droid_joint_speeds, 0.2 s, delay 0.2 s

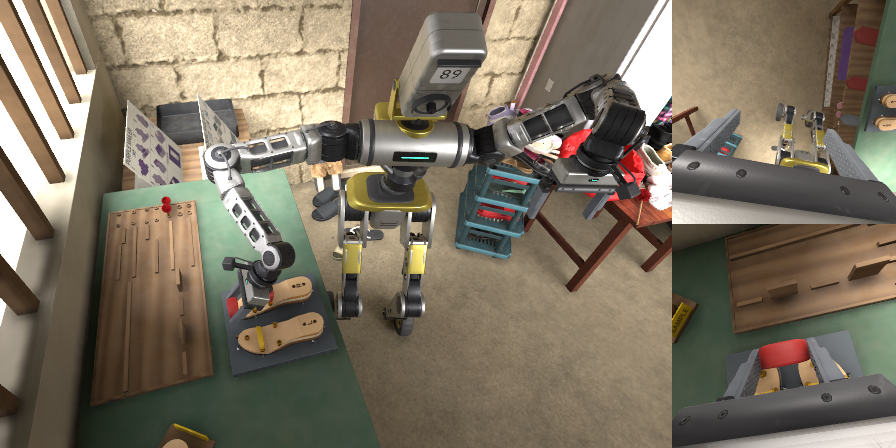R joints 90 72 -105 108 -127 90 116, 425 -466 886, 15 -56 -82, -97 -26 0, 58. L joints 155 33 -131 80 139 -103 33, 412 230 1230, 0 0 -100, 0 -100 0, 110. Torso joints 379. Base. Camera 983 -289 1787, -69 7 -72, 4 100 6

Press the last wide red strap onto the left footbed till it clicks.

[-0.14, -0.63, 0.13, -0.17, 0.14, 0.23, 0.40, 0.56, 0.00, 0.00, 0.00, 0.00, 0.00, 0.00, 0.00, 0.00, 0.000, 0.000, 0.000, 0.00]
